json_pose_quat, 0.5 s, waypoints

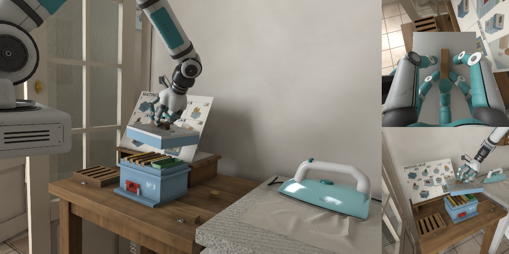R 589 206 1075, 0 58 -82, 61 -65 -46, 34, tips 0 -38 146, 37 -12 147, 10 12 147, 12 -17 93, -16 -6 148. Base. Camera -25 -698 1227, 63 76 -15, 77 -63 5
{"arm": {"position": [0.589, 0.206, 1.075], "rotation": [0.287, -0.903, -0.305, -0.099], "gripper": 0.034, "thumb": [0.000, -0.038, 0.146], "index": [0.037, -0.012, 0.147], "middle": [0.010, 0.012, 0.147], "ring": [0.012, -0.017, 0.093], "little": [-0.016, -0.006, 0.148]}, "base": [0.000, 0.000, 0.000]}

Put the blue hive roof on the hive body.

{"arm": {"position": [0.573, 0.230, 1.010], "rotation": [0.296, -0.868, -0.394, -0.062], "gripper": 0.019, "thumb": [0.000, -0.038, 0.147], "middle": [0.001, 0.003, 0.141], "little": [-0.004, -0.001, 0.142]}}
